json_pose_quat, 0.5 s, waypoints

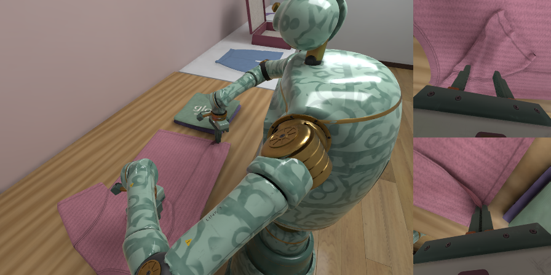R 363 -243 26, -1 0 -100, 70 -71 -1, 2. L 406 275 63, -1 -1 -100, -13 -99 1, 52. Base. Camera 103 625 725, 27 -75 -61, -94 -35 2
{"right": {"position": [0.363, -0.243, 0.026], "rotation": [0.003, -0.925, -0.379, 0.005], "gripper": 0.002}, "left": {"position": [0.406, 0.275, 0.063], "rotation": [0.003, 0.998, -0.066, -0.004], "gripper": 0.052}, "base": [0.000, 0.000, 0.000]}

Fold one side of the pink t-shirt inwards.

{"right": {"position": [0.362, -0.244, 0.026], "rotation": [0.003, -0.926, -0.379, 0.004], "gripper": 0.000}, "left": {"position": [0.485, 0.251, 0.063], "rotation": [0.003, 0.980, -0.197, -0.001], "gripper": 0.040}}
